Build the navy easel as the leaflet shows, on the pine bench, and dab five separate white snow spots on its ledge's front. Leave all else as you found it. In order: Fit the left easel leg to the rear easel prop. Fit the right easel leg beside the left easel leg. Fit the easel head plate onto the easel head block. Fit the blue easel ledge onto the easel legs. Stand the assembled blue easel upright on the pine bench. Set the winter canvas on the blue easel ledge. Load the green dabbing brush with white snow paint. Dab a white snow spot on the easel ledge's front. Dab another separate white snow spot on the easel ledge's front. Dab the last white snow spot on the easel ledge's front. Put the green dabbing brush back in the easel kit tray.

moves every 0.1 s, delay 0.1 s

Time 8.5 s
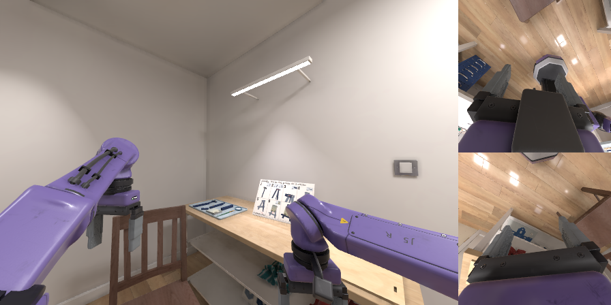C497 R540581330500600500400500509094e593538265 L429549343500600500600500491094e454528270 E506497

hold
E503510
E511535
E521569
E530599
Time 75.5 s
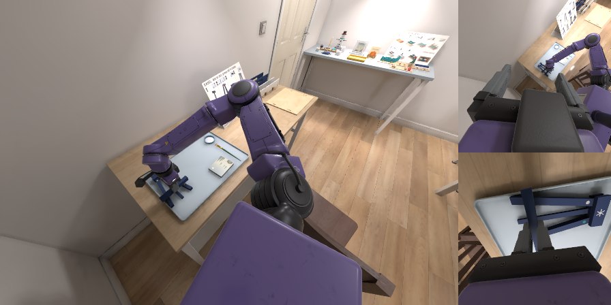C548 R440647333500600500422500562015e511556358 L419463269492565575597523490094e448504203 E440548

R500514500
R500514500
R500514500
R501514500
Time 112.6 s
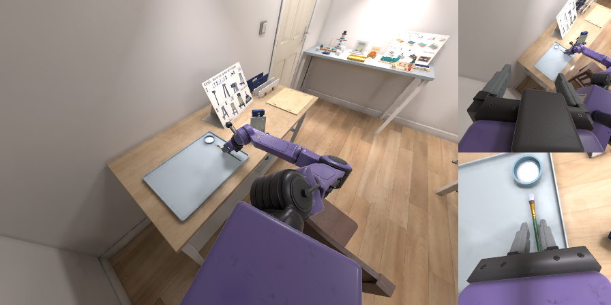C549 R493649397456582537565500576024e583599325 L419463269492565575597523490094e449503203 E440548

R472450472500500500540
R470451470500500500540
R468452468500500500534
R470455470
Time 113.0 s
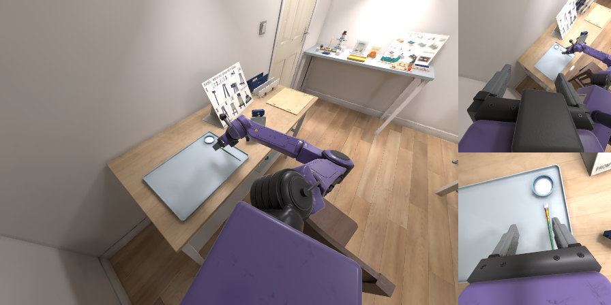C548 R485633389456581538565500576083e582595329 L419463269492565575597523490094e449503203 E440548

R478467477
hold
hold
R498498498
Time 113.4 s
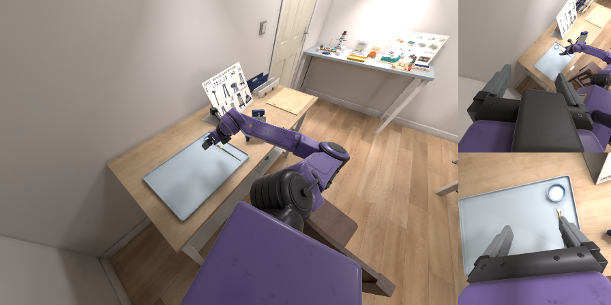C548 R478623382456581538565500576094e580592333 L419463269492565575597523490094e449503203 E440548

hold
hold
R500500500
hold
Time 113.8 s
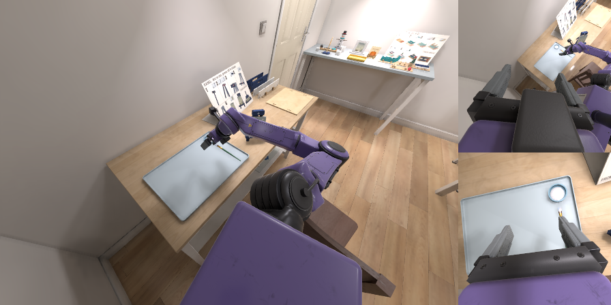C548 R478622382456581537565500576094e580592333 L419463269492565575597523490094e449503203 E440548

hold
hold
hold
hold
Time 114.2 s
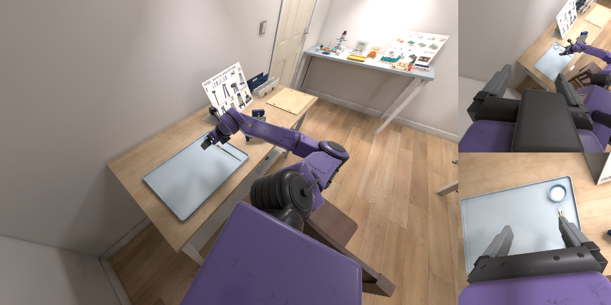C548 R478622382456581537565500576094e580592333 L419463269492565575597523490094e449503203 E440548

hold
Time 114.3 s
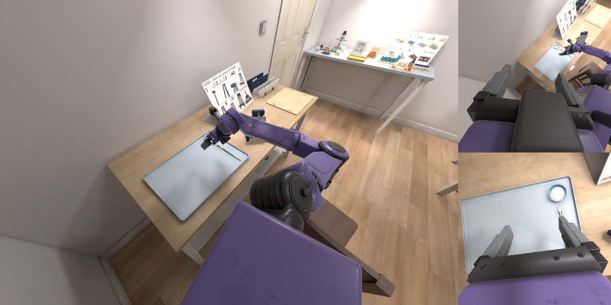C548 R478623382456581537565500576094e580592333 L419463269492565575597523490094e449503203 E440548

hold
hold
hold
hold
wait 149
done
